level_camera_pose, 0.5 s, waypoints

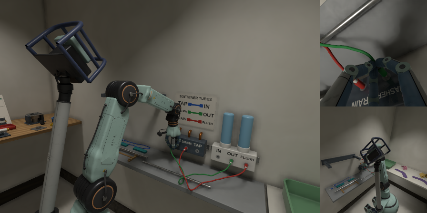R 96 429 897, 7 99 11, 5 -12 99, 0, tips 0 -2 146, 11 6 145, -6 4 142. Base. Camera 542, 1 19 98, 100 -4 0
R524607474507599511505488599000t500500500i500500500m500500500 B500500500

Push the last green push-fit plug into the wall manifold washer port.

R527607479508599512505488599035t500530476i466481470m528485474
